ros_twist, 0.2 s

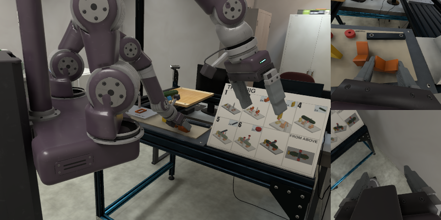R 338 -376 325, 39 -26 -88, -24 -96 17, 94. L 590 162 38, 77 12 -63, 14 -99 -2, 56. Base. Camera -165 -671 477, 58 76 -31, 80 -59 4

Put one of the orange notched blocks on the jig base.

right_twist: {linear: {x: 0.000, y: 0.000, z: 0.000}, angular: {x: 0.00, y: 0.00, z: 0.00}}
right_gripper: {position: 0.094}
left_twist: {linear: {x: 0.001, y: 0.000, z: 0.043}, angular: {x: 0.00, y: 0.00, z: 0.02}}
left_gripper: {position: 0.046}
cmd_vel: {linear: {x: 0.000, y: 0.000}, angular: {z: 0.00}}
